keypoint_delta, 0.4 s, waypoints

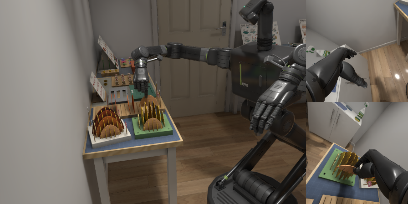R -61 472 1172, 3 99 -12, 2 -12 -99, 0, tips 15 41 124, 16 52 126, 7 45 63, -10 43 56, -22 42 51. L 341 399 710, 0 100 0, 87 0 49, 96, tips 15 12 123, 21 -106 124, 4 -106 125, -13 -107 122, -28 -104 102. Base. Camera 629, -2 40 92, 100 5 0

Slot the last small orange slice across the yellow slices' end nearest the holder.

R499521501501500500501500500t501513496i502487495m500500500r500500500l501500500 L500500500500500500500500500 B500500500
